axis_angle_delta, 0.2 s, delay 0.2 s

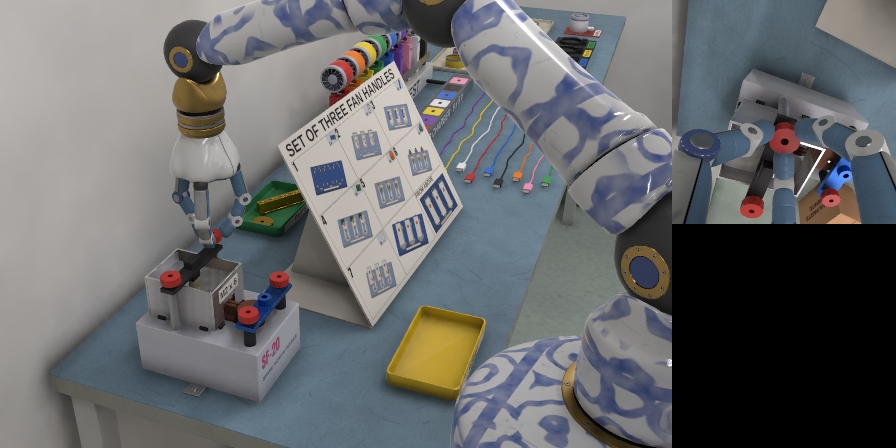R 650 -22 169, 0 -1 -100, -100 -4 0, 20, tips 0 -17 146, 16 9 146, -16 9 147. Base. Camera -33 666 714, 50 -72 -49, -82 -57 0

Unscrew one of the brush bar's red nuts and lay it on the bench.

position: -0.3 -0.2 0.8; rotation: 0.00 0.00 -1.00 1.6; gripper: 0.6; thumb: 0.0 0.6 -0.3; index: -0.9 -0.5 -0.4; middle: 1.0 -0.3 -0.5
base: 0.0 0.0 0.0
